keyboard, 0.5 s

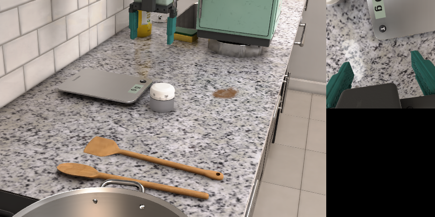R -13 378 1235, 0 100 0, -95 0 32, 94. Camera 520, 2 43 90, 100 -5 0

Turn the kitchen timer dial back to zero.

> d12 f7 s43 e14
